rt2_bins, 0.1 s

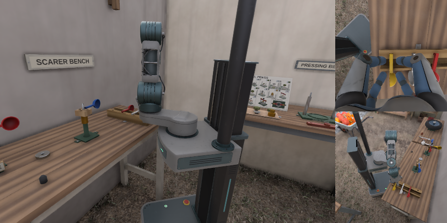R 193 -343 115, 16 8 -98, 10 -99 -6, 44, tips 0 -31 158, 31 0 157, 0 32 158, -31 0 157. Base. Camera 311 680 444, -24 -91 -33, -97 24 4

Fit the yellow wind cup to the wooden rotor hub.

0 130 128 122 137 126 129 186 128 128 128 128 128 128 128 128 128 128 128 128 128 128 128
